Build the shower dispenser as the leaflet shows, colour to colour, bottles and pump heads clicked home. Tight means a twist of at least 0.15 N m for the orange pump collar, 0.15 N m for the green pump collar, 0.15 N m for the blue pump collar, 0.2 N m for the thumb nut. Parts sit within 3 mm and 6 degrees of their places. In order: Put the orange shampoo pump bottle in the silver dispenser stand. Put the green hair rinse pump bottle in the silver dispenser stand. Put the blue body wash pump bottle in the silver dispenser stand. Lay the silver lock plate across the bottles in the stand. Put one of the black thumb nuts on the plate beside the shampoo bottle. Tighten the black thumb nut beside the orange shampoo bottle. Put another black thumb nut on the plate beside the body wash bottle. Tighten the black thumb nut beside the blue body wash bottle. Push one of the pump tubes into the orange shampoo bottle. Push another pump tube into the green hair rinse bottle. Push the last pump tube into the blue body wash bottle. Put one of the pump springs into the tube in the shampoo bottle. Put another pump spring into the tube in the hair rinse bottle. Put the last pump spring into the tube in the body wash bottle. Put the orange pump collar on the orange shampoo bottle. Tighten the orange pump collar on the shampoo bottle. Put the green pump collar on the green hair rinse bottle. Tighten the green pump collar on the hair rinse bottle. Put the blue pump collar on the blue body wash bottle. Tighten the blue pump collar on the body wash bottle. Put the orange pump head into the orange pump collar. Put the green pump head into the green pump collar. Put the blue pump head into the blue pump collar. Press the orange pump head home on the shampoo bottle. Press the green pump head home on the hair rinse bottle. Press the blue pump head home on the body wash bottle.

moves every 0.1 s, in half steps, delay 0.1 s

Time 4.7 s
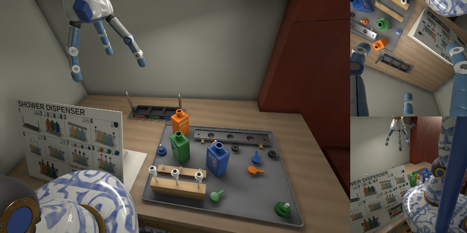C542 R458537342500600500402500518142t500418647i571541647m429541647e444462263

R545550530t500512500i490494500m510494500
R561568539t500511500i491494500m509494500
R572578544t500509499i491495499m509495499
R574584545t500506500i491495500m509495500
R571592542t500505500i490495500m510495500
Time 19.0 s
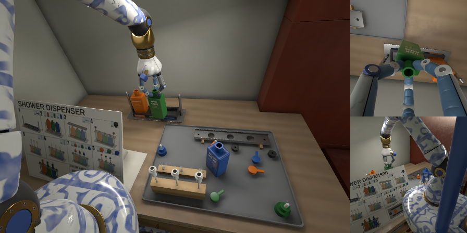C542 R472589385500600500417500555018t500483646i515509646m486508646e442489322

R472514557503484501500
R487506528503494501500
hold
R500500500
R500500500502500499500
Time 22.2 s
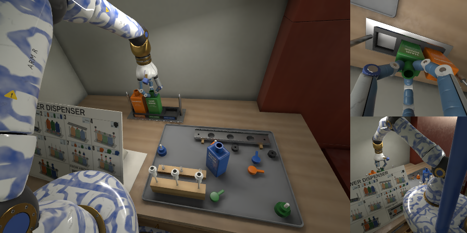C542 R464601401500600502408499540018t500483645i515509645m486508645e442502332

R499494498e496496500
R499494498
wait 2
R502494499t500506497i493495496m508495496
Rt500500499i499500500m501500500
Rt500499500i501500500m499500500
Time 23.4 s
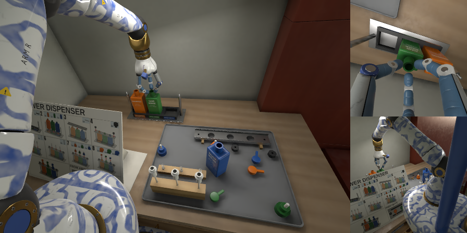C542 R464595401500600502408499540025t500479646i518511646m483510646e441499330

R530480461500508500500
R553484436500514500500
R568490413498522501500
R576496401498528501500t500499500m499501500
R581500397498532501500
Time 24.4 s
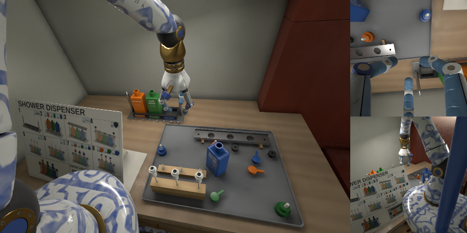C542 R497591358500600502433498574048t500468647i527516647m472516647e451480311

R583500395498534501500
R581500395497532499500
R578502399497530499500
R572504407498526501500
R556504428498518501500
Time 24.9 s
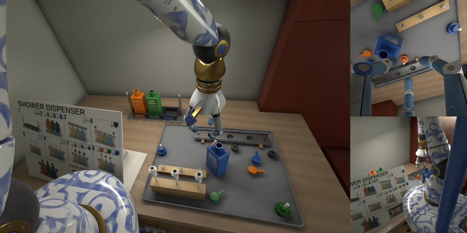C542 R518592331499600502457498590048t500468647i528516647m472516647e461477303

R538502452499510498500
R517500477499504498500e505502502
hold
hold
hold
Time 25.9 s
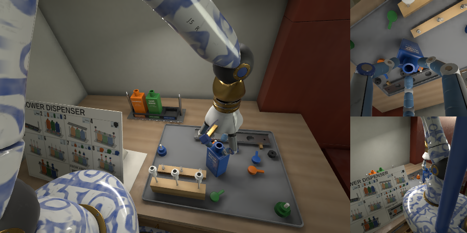C542 R525599323500600501463499593038t500473647i523514647m477513647e469480305

Rt500505500i496497500m505497500
Rt500505500i495497500m505497500
Rt500505500i495497500m505497500
Rt500505500i495497500m505497500
Rt500505500i495497500m505497500
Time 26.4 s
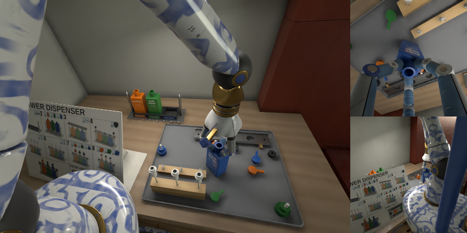C542 R525601323500600501463499593023t500481647i517510647m484509647e470481306

Rt500501499i499499499m502499499
Rt500505497i493496496m507496496
Rt500510495i487492492m513492492
R500498500t500514494i482490490m517490490
R500484500t500513494i483491491
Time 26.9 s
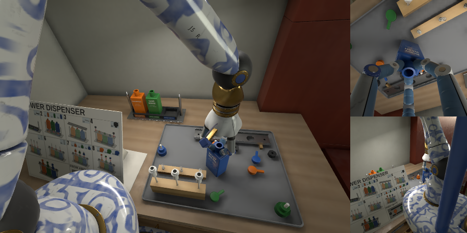C542 R525601323500600501463499593019t500482646i516508646m486508646e470481306

R500470500
R500464500
R500466500
R500478500
hold
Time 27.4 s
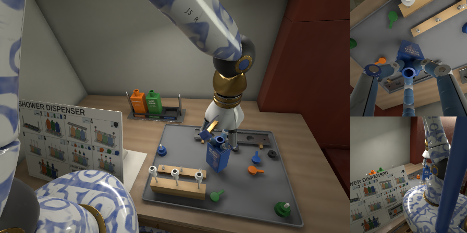C542 R525595323500600501463499593018t500483646i515509646m486508646e467478303

R500500500498500501500
hold
hold
R488486515500498500500
R476472532500494500500
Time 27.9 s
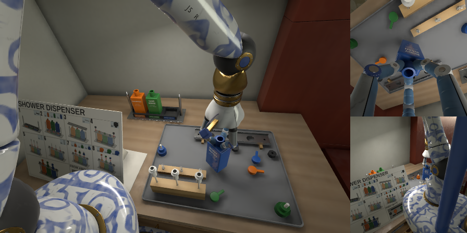C542 R525594323500600500463499593018t500483646i515509646m486508646e467478303

R450462555500486500500
R428460570500478500500
R410458580500470500500
R402460581500468500500e445486490
R400462582500466500500e449490494
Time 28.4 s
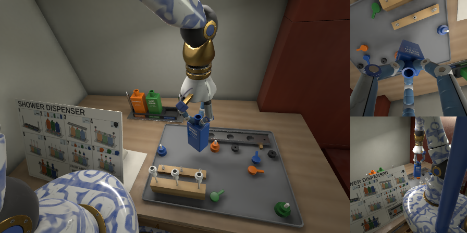C542 R508584339500600500446500584018t500483646i515509646m486508646e457474300

R400464582501466502500e458494496
R404464587501466502500e465498504
R413462592501466502500
R428462604501464502500
R447464611501466502500
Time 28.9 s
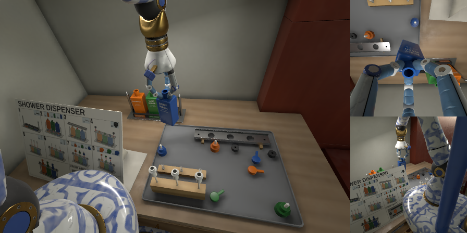C542 R484574362500600500423500564018t500483646i515509646m486508646e445473301

R471472607500470500500
R490482600502474499500
R512494600503476501500
R524508600503478501500
R525532574503484501500
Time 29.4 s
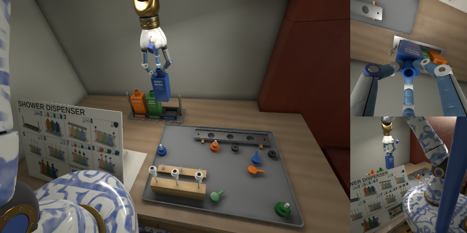C542 R480568390500600500410500543018t500483646i515509646m486508646e446484316

R518554542503490501500e513550542
R510580515
R506600504502500499500
R504588499
R502562499
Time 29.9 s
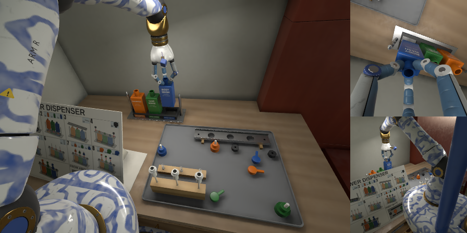C542 R483587398499600500407499537018t500483646i515509646m486508646e450497328

R501530497
R501510497
hold
hold
R502510499500502500500
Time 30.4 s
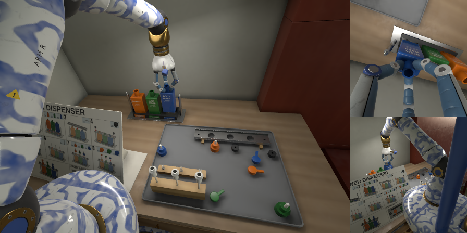C542 R483593398500600501407499537018t500483646i515509646m486508646e451500330

R504522499
R502530499500502500500
R500526500
R500514500
hold
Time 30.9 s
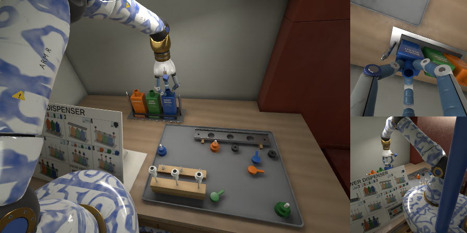C542 R483598398500600500408499538018t500483646i515509646m486508646e451502331

hold
R500500500
R500502500
R500508500
R500514500
R500518500
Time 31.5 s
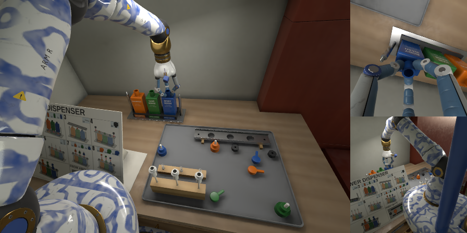C542 R483600398500600501408499538018t500483646i515509646m486508646e451503331

R500518500
R500522500i485490491m515490491
R500526500
R500526500i484491492m516491491
hold
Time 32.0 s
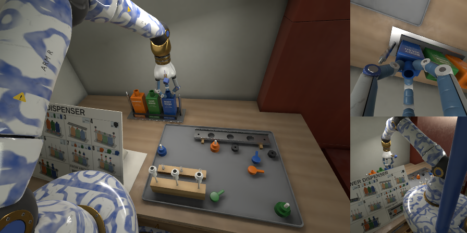C542 R483601398500600501408499538018t500483646i515508645m486508646e452503332

hold
R500516500
R500508500
R500500500
R500492500
R500492500
hold
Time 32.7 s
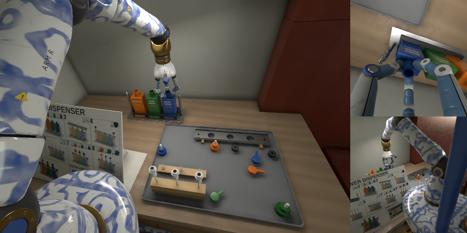C542 R483601398500600500408499538018t500483646i515508646m486508646e452503331

hold
Rt500506497i491495496m508495496
R500494500t500500499i499500500m501500500
Rt500499500i501500500m499500500
R500492500t500499500i501501500m499501500
R502476499500502500500t500498500i501501499m498501499
R505462496500506500500i502501499m498501499
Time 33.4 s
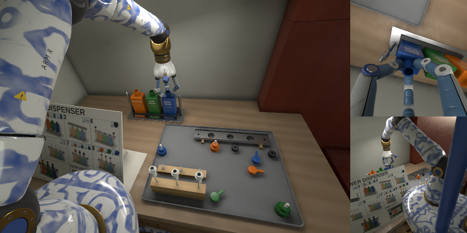C542 R483600398500600501408499538022t500480646i517509647m485509647e452502331

R518462485500526500500t500492500i507504499m492505500e493482488
R531470476500550500500t500487500i512507499m487507500e494482489
R543478467500576500500t500483500i515509500m484509500e498484490
R550484462500592500500t500482500i516510500m483510500e501488491
R550494462500598500500t500485500i513508500m485509500e500496496
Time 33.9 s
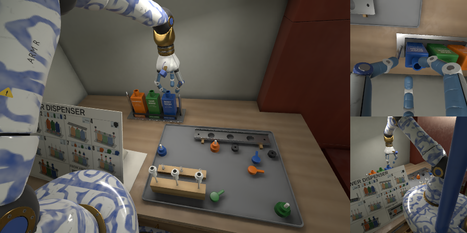C542 R489591394500600501426499567048t500467646i528516646m473515646e451498328

R545498466500600500500i509505500
R543500467500600500500m495503500
R545502466499600503500
R545506466501600502500e501510508
R545510466500600500500
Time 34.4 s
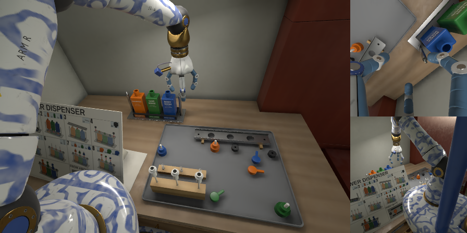C542 R501591384500600501507499600079t500452646i541523646m459524646e451497328

R543514467500598500500
R544516469500598500500
R543522467500600500500
R543526467500600500500e506528517
R543528467500600500500e507532519
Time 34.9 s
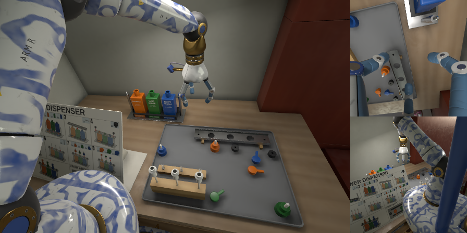C542 R512595376500600501583500556080t500452646i541524646m459524646e453501330

R544528469500600500500e511530517
R545528466500600500500e516528513
R545528466500600500500e518530513
R543528467500600500500e518534513
R544526469502600499500e519534512
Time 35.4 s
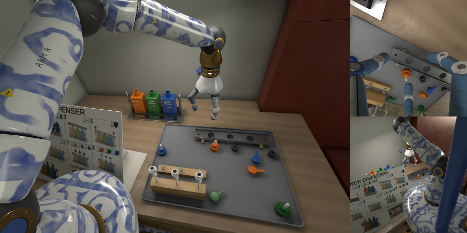C542 R524602367499600500595501468080t500452646i541524646m459524646e456509334

R543526467502598499500e521532509
R543526467500598500500e522534509
R543528467500600500500
R543530467500598500500
R541534468500588500500
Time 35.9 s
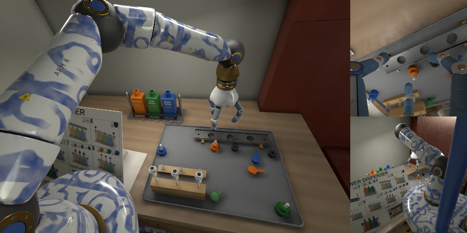C542 R535610358499600501533501406080t500452646i541524646m459524646e463518337

R540536470500572500500
R530538478499542498500
R520536484499516498500e514530503
R508522493
hold
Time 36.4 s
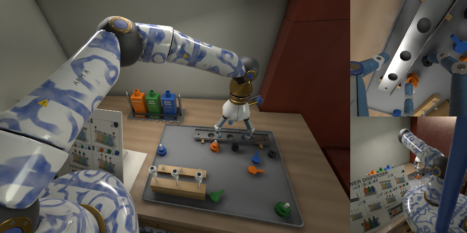C542 R544619352500600500481500402080t500452646i541524646m459524646e470527337

R500500500
hold
R500502500
R500514500
R499528503502498499500
R501536502502496499500
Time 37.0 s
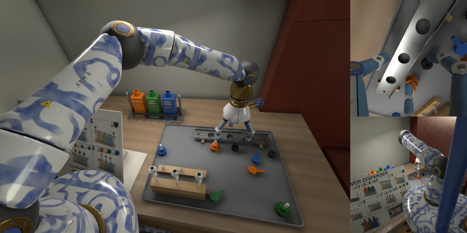C542 R544621351500600501481501402080t500452646i541524646m459524646e470528337

R499534503
R501520502
R500506500
R499500498500500500500
hold
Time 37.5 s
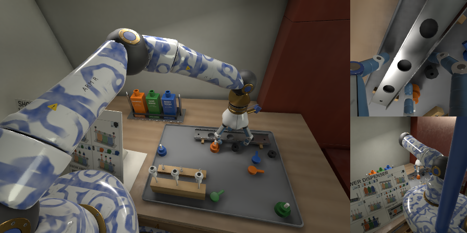C542 R545628352500600501483501402080t500452646i541524646m459524646e472532338

hold
Rt500510500
Rt500505503
R500500500t500505503
Rt500505502
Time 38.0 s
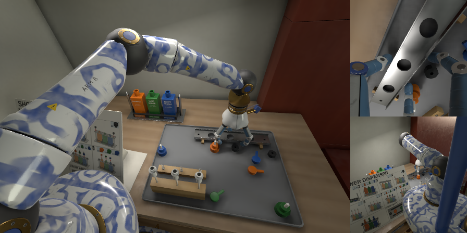C542 R544628352500600501483501402076t500458648i541524646m459524646e472531338

Rt500505502
Rt500506502
Rt500506502
Rt500506501
Rt500508501
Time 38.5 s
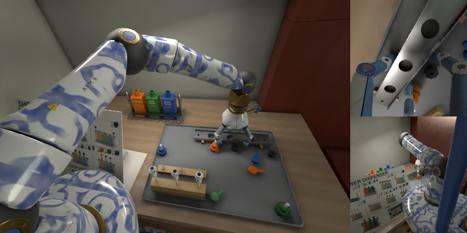C542 R544628352500600501483501402073t500463652i542525646m459525646e472532338

Rt500509500
Rm500498500
Rt500507499i499497500
R500500500t500506499
R500490500
R499480498
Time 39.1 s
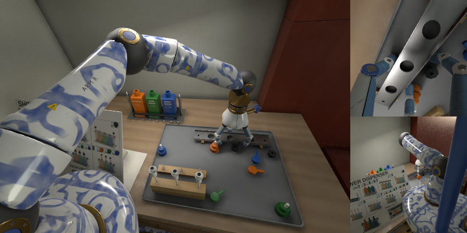C542 R544628352500600501483501402072t500466653i542526646m459526646e472531338

R499476498
R500476500
R501484502
hold
R500498500
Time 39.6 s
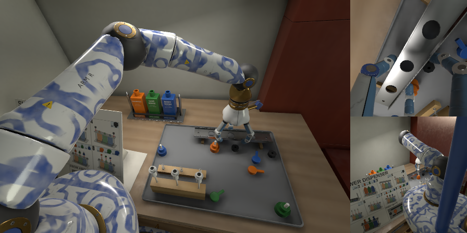C542 R544623352500600501483501402072t500466653i542526646m459526646e471528337

hold
R498496501
R491482505500494500500
R479464512500486500500
R460444525500468500500e458464503
R441432537498448501500e448456502
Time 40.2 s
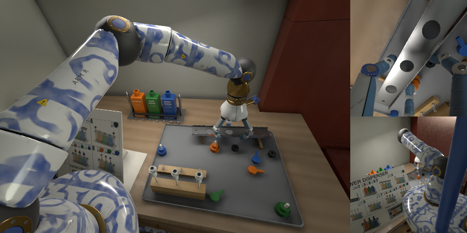C542 R542619353500600501487501401072t500466653i542526646m459526646e469526337

R428432546498426501500e439448497
R420440549498410501500e440448494
R419446551498402501500e443452491
R419446551497400503500e450454486
R419448551497400503500e455456483
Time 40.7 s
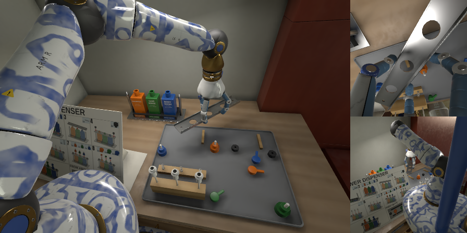C542 R524603365500600500553500415072t500466653i542526646m459526646e453513337

R419450551499400503500e459460481
R419460551499400503500e462468484
R418472550499400503500
R419484551499402503500
R419490551500402504500
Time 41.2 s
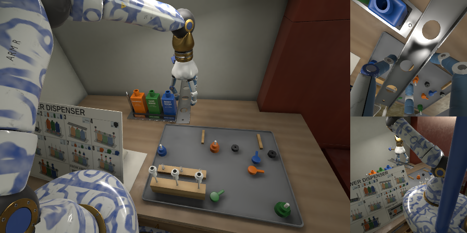C542 R501592379499600498600501499072t500466653i542526646m459526646e442503332

R418492550500400504500
R418492550500400504500e482500498
R417494552500400504500e482506503
R417500552500404504500e487510505
R422504548500414504500e490514508
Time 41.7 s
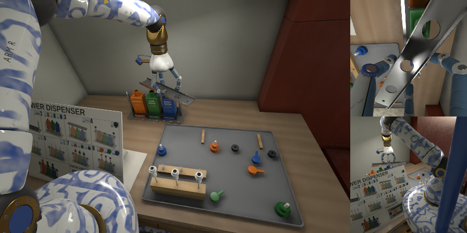C542 R479590393499600497562504579072t500466653i542526646m459526646e437502331

R427508544501430504500
R445510535501452504500
R465510521501472502500
R486506507
R496502501
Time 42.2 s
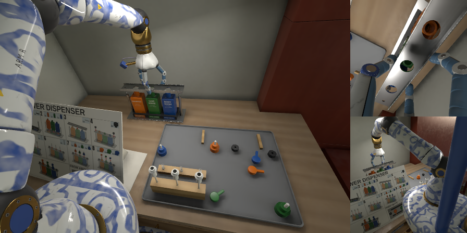C542 R465593402498600496518504598072t500466653i542526646m459526646e435506333

R500500500501500502500
hold
hold
R501506497
R501514497499502498500
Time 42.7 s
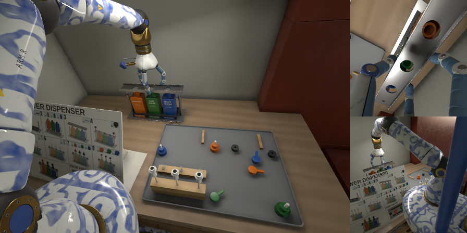C542 R465593402498600496518504598072t500466653i542526646m459526646e435506334

R500518500
R500516500
R500516500
R500514500
R500508500
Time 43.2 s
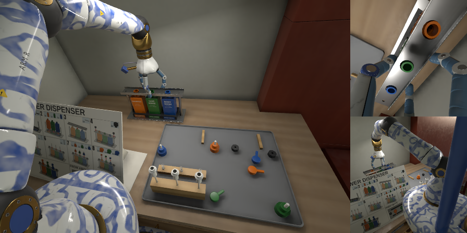C542 R465597402498600496519504598072t500466653i542526646m459526646e434508335

R500502500
hold
hold
R500504500502500499500
R500510500
R500514500
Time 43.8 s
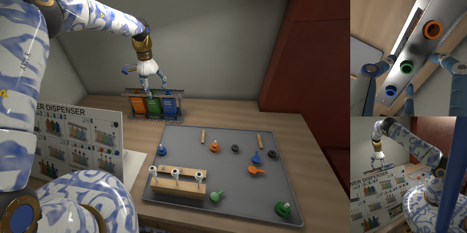C542 R465599402499600497519503598072t500466653i542526646m459526646e434508335

R500514500
hold
hold
hold
Rt500504499i499497500m500498500
Rt500502500i500499500m500499500
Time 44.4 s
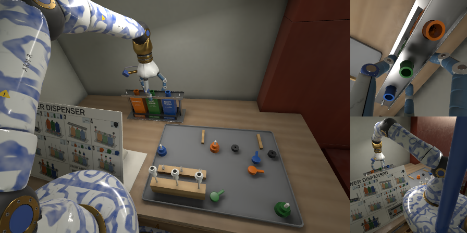C542 R465601402499600497519503598073t500465653i542526646m459526646e434509335

Rt500499500i501500500m499500500
Rt500499500i501501500m499501500
Rt500498499i502501500m498501500
R499496498t500498499i503501500m497501500
R499482498t500497498i506502500m494502500
R500466500t500494496i510504500m490504500
R500460500t500488495i513506500m486506500
R500462500t500484496i513506500m487506500
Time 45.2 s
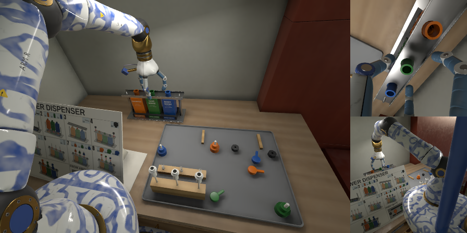C542 R465598402499600497519503598085t500461651i548529646m453529647e434508334

R500476500t500489498i507503500m493503500
Rt500495499i502500500m499500500
Ri498499500m502499500
Rt500501500i497498500m503498500
Ri496498500m504498500
Ri496498500m504497500
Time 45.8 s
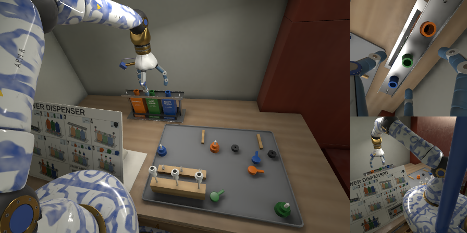C542 R465593402499600497519503598107t500447647i557533646m443533647e435505333

Ri496498500m504497500
R501500497t500493500i498499500m501499500
R515496488t500499500i495497500m505497500
R533490475500498500500t500506500i491494500m509495500
R564488453500494500500t500509500i489494500m510494500e515470484
R589490435500492500500t500507500i489494500m511494500e527464479
